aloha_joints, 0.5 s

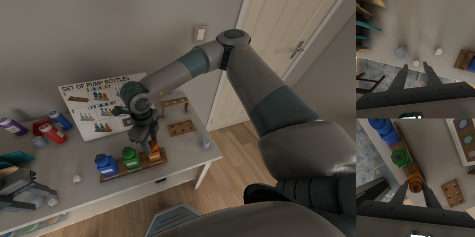R joints 102 16 -100 126 -85 79 -125, 434 -2 924, 0 0 -100, 80 -60 0, 49. L joints 89 86 -99 139 -99 83 -104, 377 417 859, 0 0 -100, 39 -92 0, 52. Torso joints 658. Base. Camera 152 -23 1384, 64 -22 -74, -32 -95 1
[1.545, 1.504, -1.725, 2.428, -1.723, 1.442, -1.811, 0.41, 1.775, 0.283, -1.739, 2.194, -1.490, 1.371, -2.185, 0.38, 0.658, 0.000, 0.000, 0.000]

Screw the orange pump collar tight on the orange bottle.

[1.519, 1.491, -1.742, 2.424, -1.762, 1.420, -1.796, 0.39, 1.784, 0.281, -1.746, 2.192, -1.484, 1.363, -1.966, 0.28, 0.658, 0.000, 0.000, 0.000]
